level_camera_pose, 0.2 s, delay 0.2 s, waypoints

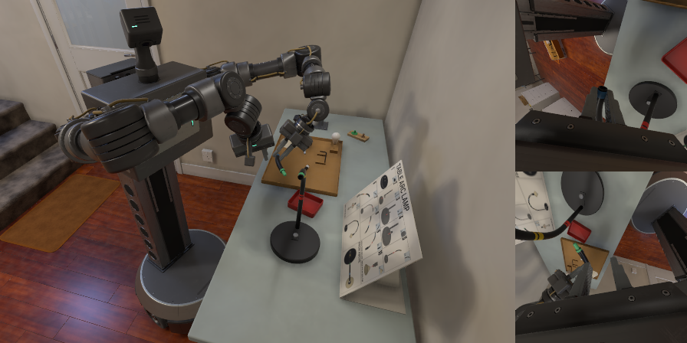R 3 506 706, 17 90 40, -95 26 -16, 34. L 76 595 846, -60 78 -16, 79 56 -25, 15. Base. Camera 863, 0 62 79, 100 0 0
R501626427517590540405526484034 L519649462440578484579556475015 B500500500

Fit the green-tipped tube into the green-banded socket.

R505633431523595522406528481034 L507641451430571494571568482000
